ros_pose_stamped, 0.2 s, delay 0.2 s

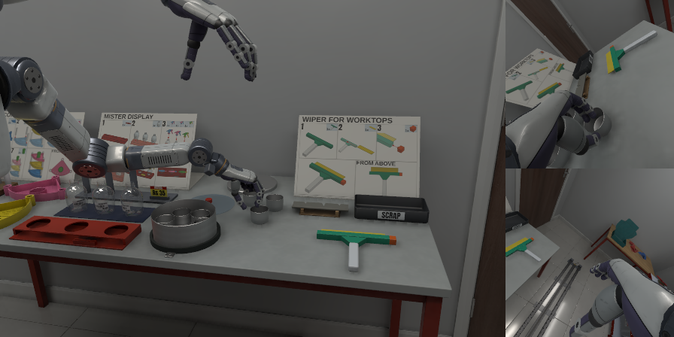R 582 113 508, 0 0 -100, 100 0 0, 96, tips 15 -12 123, 21 106 124, 4 106 125, -13 107 122, -28 104 102. L 530 552 63, 18 6 -98, -94 -30 -19, 25, tips 15 -27 124, 24 -67 126, 7 -67 125, -10 -41 67, -21 -39 60. Base. Camera 788 -594 583, -20 92 -33, 98 20 -4
right_pose: {position: {x: 0.5815, y: 0.1129, z: 0.5077}, orientation: {x: 0.707, y: 0.707, z: 0.000, w: 0.000}}
right_gripper: {position: 0.0960}
right_thumb: {thumb_x: 0.0149, thumb_y: -0.0120, thumb_z: 0.1231}
right_index: {index_x: 0.0211, index_y: 0.1056, index_z: 0.1242}
right_middle: {middle_x: 0.0039, middle_y: 0.1063, middle_z: 0.1253}
right_ring: {ring_x: -0.0126, ring_y: 0.1067, ring_z: 0.1216}
right_little: {little_x: -0.0282, little_y: 0.1043, little_z: 0.1022}
left_pose: {position: {x: 0.5305, y: 0.5521, z: 0.0631}, orientation: {x: -0.803, y: 0.588, z: -0.056, w: 0.077}}
left_gripper: {position: 0.0254}
left_thumb: {thumb_x: 0.0150, thumb_y: -0.0267, thumb_z: 0.1243}
left_index: {index_x: 0.0237, index_y: -0.0670, index_z: 0.1255}
left_middle: {middle_x: 0.0067, middle_y: -0.0673, middle_z: 0.1253}
left_ring: {ring_x: -0.0098, ring_y: -0.0407, ring_z: 0.0665}
left_little: {little_x: -0.0210, little_y: -0.0387, little_z: 0.0599}
base: {forward: 0.0000, left: 0.0000, turn_left: 0.000}

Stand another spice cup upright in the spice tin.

right_pose: {position: {x: 0.5817, y: 0.1129, z: 0.5077}, orientation: {x: 0.707, y: 0.707, z: 0.000, w: 0.000}}
left_pose: {position: {x: 0.5319, y: 0.5541, z: 0.0426}, orientation: {x: -0.806, y: 0.585, z: -0.056, w: 0.077}}
left_gripper: {position: 0.0109}
left_thumb: {thumb_x: 0.0151, thumb_y: -0.0341, thumb_z: 0.1243}
left_index: {index_x: 0.0238, index_y: -0.0568, index_z: 0.1257}
left_middle: {middle_x: 0.0067, middle_y: -0.0588, middle_z: 0.1253}
left_ring: {ring_x: -0.0098, ring_y: -0.0407, ring_z: 0.0659}
left_little: {little_x: -0.0212, little_y: -0.0391, little_z: 0.0597}
